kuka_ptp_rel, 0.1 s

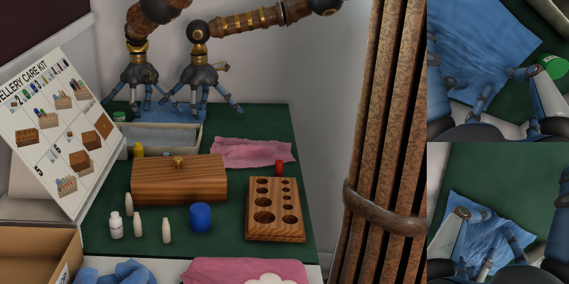R joints 5 53 -81 58 53 -77 -75, 708 73 19, 1 0 -100, -64 77 -1, 45, tips 0 -34 179, 146 0 157, 0 30 179, -146 0 157. L joints 19 59 -80 37 62 -71 -30, 838 236 19, 0 1 -100, -65 76 0, 46, tips 0 34 179, 146 0 158, 0 -32 179, -145 0 159. Torso joints 505. Base. Camera -606 882 652, 75 -49 -44, -55 -83 -1

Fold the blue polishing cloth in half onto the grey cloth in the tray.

R: PTP_REL {A1 0.12, A2 0.00, A3 -0.02, A4 0.24, A5 -0.03, A6 -0.13, A7 0.09}
R: GRIP(35.7)
R: SET_thumb({thumb_x 0.0, thumb_y 7.2, thumb_z -1.2})
R: SET_index({index_x -2.0, index_y 0.0, index_z 2.0})
R: SET_middle({middle_x -0.2, middle_y 1.9, middle_z -1.1})
R: SET_ring({ring_x 0.9, ring_y 0.0, ring_z 0.9})
L: GRIP(35.3)
L: SET_thumb({thumb_x 0.0, thumb_y -4.1, thumb_z -2.4})
L: SET_index({index_x -5.9, index_y 0.0, index_z 4.9})
L: SET_middle({middle_x 0.1, middle_y 5.7, middle_z -2.3})
L: SET_ring({ring_x 2.8, ring_y 0.0, ring_z 2.3})
